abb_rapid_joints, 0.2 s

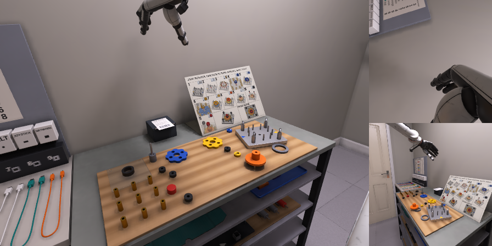R joints 1 14 95 -26 5 -18, 827 -31 1261, 54 -43 -72, 81 50 31, 136, tips 21 -15 175, 30 149 177, 6 149 178, -18 150 173, -40 147 146. Torso joints 595. Base. Camera 187 414 1257, 71 -56 -42, -65 -76 -8
MoveAbsJ [0.6,13.8,95.2,-25.5,4.7,-18.1], vmax, fine, tool0;
g_MoveTo 136.3;
Set_thumb [21.4,-15.5,175.3];
Set_index [29.9,148.5,176.9];
Set_middle [5.7,149.2,177.9];
Set_ring [-17.8,149.8,172.7];
Set_little [-39.9,147.1,145.8];
Set_torso [595.0];
Set_base [0.0,0.0,0.0];

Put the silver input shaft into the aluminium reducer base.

MoveAbsJ [-1.1,14.9,92.5,-23.8,11.9,-15.6], vmax, fine, tool0;
Set_thumb [21.2,-15.4,175.3];
Set_index [29.9,148.4,177.0];
Set_middle [5.6,149.1,178.0];
Set_ring [-17.8,149.7,172.7];
Set_little [-39.9,147.0,145.9];
Set_base [-0.1,0.0,0.0];
